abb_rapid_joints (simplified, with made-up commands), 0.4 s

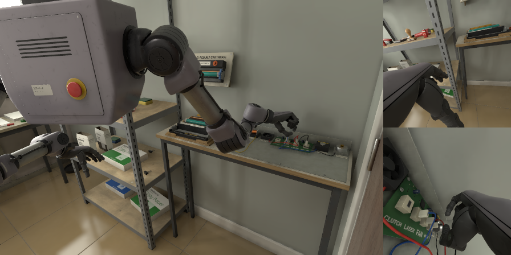R joints 17 26 62 -45 -66 42, 479 -665 74, -32 -68 -66, 72 -63 29, 9, tips 15 29 108, 22 63 109, 5 43 74, -11 40 66, -27 37 60. L joints -52 5 139 21 -44 7, 223 216 13, 9 -37 -92, -100 -7 -7, 96, tips 15 12 123, 26 -105 124, 5 -106 125, -16 -106 122, -40 -102 103. Torso joints 502. Base. Camera -498 -387 503, 91 19 -38, 18 -98 -7
T_ROB_R: MoveAbsJ [17.1,26.3,62.1,-45.4,-65.6,42.2], v10, fine, tool0;
T_ROB_R: g_MoveTo 9.1;
T_ROB_R: Set_thumb [15.5,29.1,108.4];
T_ROB_R: Set_index [22.4,63.2,109.2];
T_ROB_R: Set_middle [5.0,43.2,74.2];
T_ROB_R: Set_ring [-11.3,40.0,66.4];
T_ROB_R: Set_little [-26.9,37.2,59.6];
T_ROB_L: MoveAbsJ [-51.5,5.4,138.7,20.6,-43.8,7.2], v10, fine, tool0;
T_ROB_L: g_MoveTo 96.0;
T_ROB_L: Set_thumb [15.0,12.0,123.1];
T_ROB_L: Set_index [25.9,-105.4,124.4];
T_ROB_L: Set_middle [5.0,-106.2,125.3];
T_ROB_L: Set_ring [-16.1,-106.4,121.7];
T_ROB_L: Set_little [-39.7,-102.0,103.2];
Set_torso [502.2];
Set_base [0.0,0.0,0.0];

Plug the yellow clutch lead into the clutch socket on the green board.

T_ROB_R: MoveAbsJ [18.3,26.5,69.4,-41.2,-76.2,51.4], v100, fine, tool0;
T_ROB_R: g_MoveTo 9.2;
T_ROB_R: Set_thumb [15.6,29.0,108.4];
T_ROB_R: Set_index [22.5,63.3,109.1];
T_ROB_R: Set_middle [5.0,43.1,74.2];
T_ROB_R: Set_ring [-11.3,39.9,66.7];
T_ROB_R: Set_little [-26.9,38.0,59.7];
